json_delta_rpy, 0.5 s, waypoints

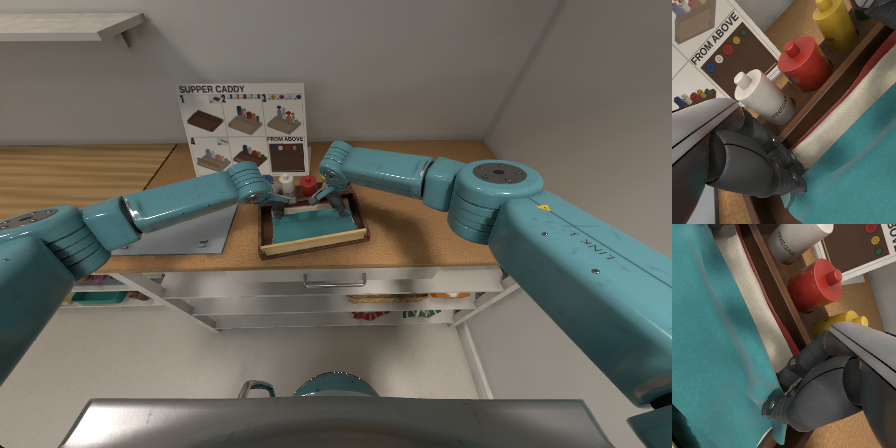R 591 -12 850, -15 -31 -94, 88 40 -27, 0, tips 16 37 125, 23 50 126, 3 45 125. L 584 171 849, -5 -1 -100, -100 -5 5, 0, tips 16 -38 126, 22 -50 126, 3 -45 125. Base. Head 0 52. Camera 143 0 1358, 62 0 -79, 0 -100 0

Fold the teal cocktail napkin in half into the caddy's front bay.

{"right": {"position": {"x": 3.6, "y": 0.3, "z": 0.8}, "rotation": {"roll": 0.5, "pitch": -0.5, "yaw": 0.0}, "thumb": {"thumb_x": -0.1, "thumb_y": 2.0, "thumb_z": -2.0}, "index": {"index_x": -2.4, "index_y": 5.1, "index_z": 0.0}, "middle": {"middle_x": 1.1, "middle_y": 12.0, "middle_z": 1.0}}, "left": {"position": {"x": 0.9, "y": 1.4, "z": 0.9}, "thumb": {"thumb_x": 0.0, "thumb_y": -5.0, "thumb_z": -4.0}, "index": {"index_x": -1.2, "index_y": -3.1, "index_z": -1.0}, "middle": {"middle_x": 1.0, "middle_y": -11.0, "middle_z": 0.0}}, "base": {"forward": 0.2, "left": -0.2, "turn_left": 0.0}, "head": {"pan": -0.1, "tilt": 0.0}}
